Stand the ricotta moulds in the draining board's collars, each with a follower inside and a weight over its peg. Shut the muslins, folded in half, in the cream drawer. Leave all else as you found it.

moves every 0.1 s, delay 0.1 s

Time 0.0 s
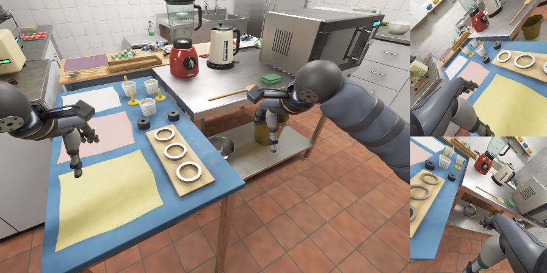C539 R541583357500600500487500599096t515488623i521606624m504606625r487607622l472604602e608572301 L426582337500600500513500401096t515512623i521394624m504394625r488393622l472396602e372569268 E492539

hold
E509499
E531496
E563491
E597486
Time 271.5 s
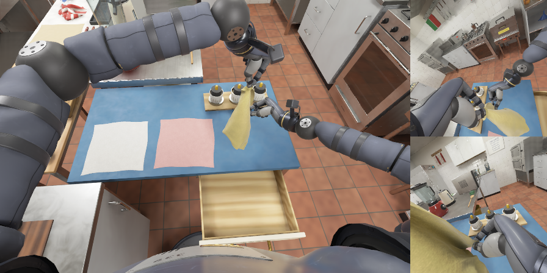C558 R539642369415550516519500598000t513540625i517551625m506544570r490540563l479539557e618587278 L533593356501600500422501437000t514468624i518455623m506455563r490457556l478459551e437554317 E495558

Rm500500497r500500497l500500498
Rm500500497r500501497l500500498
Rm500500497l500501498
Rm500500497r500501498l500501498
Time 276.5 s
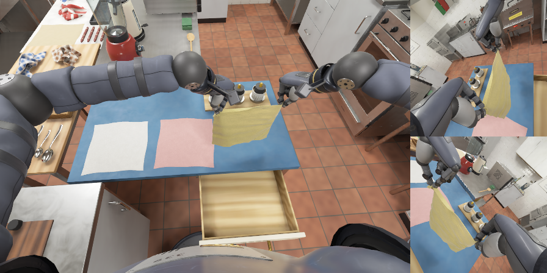C558 R559614353500600500456500590000t510544623i517550625m506545563r490543556l478541551e629554277 L511614349500600499435500424000t514468624i518455624m506455563r490457556l478459551e416565311 E495558

hold
hold
hold
hold
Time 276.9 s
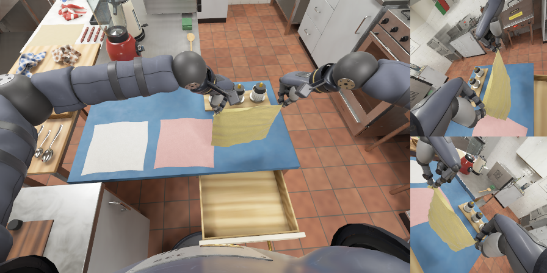C558 R559614353500600500456500590000t510544623i517550625m506545563r490543556l478541551e629554277 L511614349500600500435500424000t514468624i518455624m506455563r490457556l478459551e416565311 E495558

hold
hold
hold
hold
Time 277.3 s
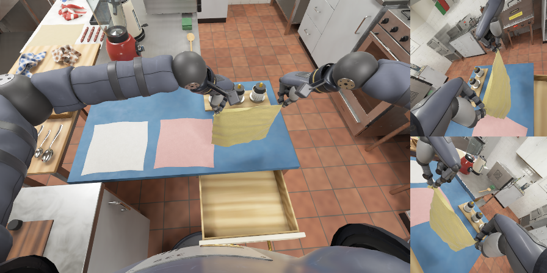C558 R559614353500600500456500590000t510544623i517550625m506545563r490543556l478541551e629554277 L511614349500600500435500424000t514468624i518455624m506455563r490457556l478459551e416565311 E495558

hold
hold
hold
hold
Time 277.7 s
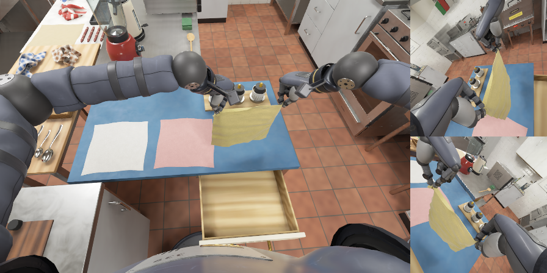C558 R559614353500600500456500590000t510544623i517550625m506545563r490543556l478541551e629554277 L511614349500600500435500424000t514468624i518455624m506455563r490457556l478459551e416565311 E495558

R501500499 L500500499
R501501494500498499500 L500501494
R501502488500496499500 L500503487
R501504482500494500500 L500505480
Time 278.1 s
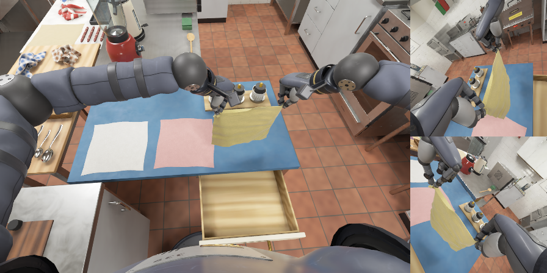C558 R559614351500600500454500589000t510544623i517550625m506545563r490543556l478541551e630554276 L511614347500600500435500424000t514468624i518455624m506455563r490457556l478459551e416565311 E495558

R501505477500493500500 L500506475e496503498
R501507475500492500500 L501507472
R502508475500492500500 L501508473
R502510475499493500500 L501510474
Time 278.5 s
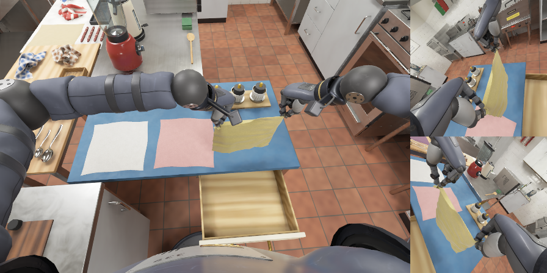C558 R560617341500600501444499583000t509544623i517550625m506545563r490543556l478541551e633553269 L511617336500600500435500424000t514468624i518455624m506455563r490457556l478459551e414568310 E495558

R502511474499493500500 L501511474500500500500
R502511473500494500500 L501512474
R502512473500496500500 L501512474
R502513473 L502513474e502510498
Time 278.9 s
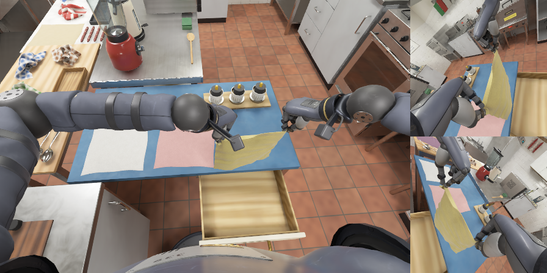C558 R560621331500600501438500578000t509544623i517550625m506545563r490543556l478541551e634553263 L512621326500600500435500424000t514468624i518455624m506455563r490457556l478459551e414572309 E495558

R503514473 L502514475e503510498
R503516475 L502516477e503512497
R503518476 L501517477
R502519476 L501518478
